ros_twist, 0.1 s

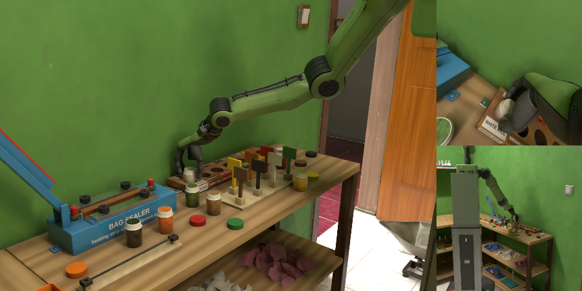R 496 -485 854, 0 0 -100, 64 -77 0, 50, tips 15 14 125, 24 79 125, 6 79 125, -10 41 64. Base. Camera 659 704 1320, -19 -93 -30, -98 20 1

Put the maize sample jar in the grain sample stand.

twist: {linear: {x: -0.017, y: 0.010, z: 0.098}, angular: {x: -0.02, y: 0.00, z: -0.27}}
gripper: {position: 0.051}
thumb: {thumb_x: 0.000, thumb_y: 0.000, thumb_z: 0.000}
index: {index_x: 0.000, index_y: 0.000, index_z: 0.000}
middle: {middle_x: 0.000, middle_y: 0.000, middle_z: 0.000}
ring: {ring_x: 0.000, ring_y: 0.000, ring_z: 0.000}
cmd_vel: {linear: {x: 0.000, y: 0.000}, angular: {z: 0.00}}
